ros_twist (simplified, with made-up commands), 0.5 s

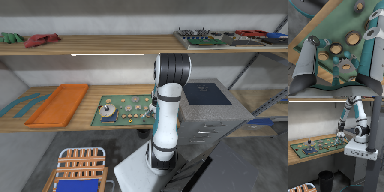R 353 -234 38, 0 0 -100, 82 -57 0, 49, tips 0 -33 147, 111 -36 131, 19 26 146, -19 26 146, -110 -36 132. Base. Camera 7 137 781, 57 -42 -71, -59 -81 0

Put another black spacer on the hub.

twist: {linear: {x: 0.000, y: 0.001, z: -0.010}, angular: {x: 0.00, y: 0.00, z: 0.00}}
gripper: {position: 0.043}
thumb: {thumb_x: 0.000, thumb_y: 0.011, thumb_z: 0.000}
index: {index_x: 0.000, index_y: 0.000, index_z: 0.000}
middle: {middle_x: -0.005, middle_y: -0.007, middle_z: 0.000}
ring: {ring_x: 0.007, ring_y: -0.007, ring_z: 0.000}
little: {little_x: 0.000, little_y: 0.000, little_z: 0.000}
cmd_vel: {linear: {x: 0.000, y: 0.000}, angular: {z: 0.000}}
